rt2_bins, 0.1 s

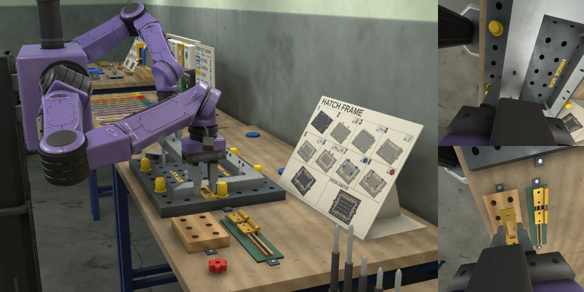R 357 -409 943, 0 0 -100, 100 3 0, 27. L 356 -44 963, 0 0 -100, 100 4 0, 40. Base. Camera 39 -1551 1384, 29 92 -27, 95 -30 -1

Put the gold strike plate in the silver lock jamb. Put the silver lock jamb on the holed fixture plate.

0 128 128 128 128 128 128 207 128 128 128 128 128 128 173 121 128 128
